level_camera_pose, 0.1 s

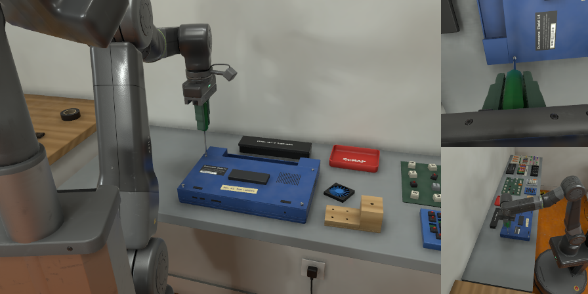R -71 472 1022, 0 100 -1, -33 -1 -94, 24. Base. Camera 1438, -3 47 88, 100 5 0
R482618505500600499467499406024 B500500500

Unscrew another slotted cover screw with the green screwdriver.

R482618505500600500467500406000
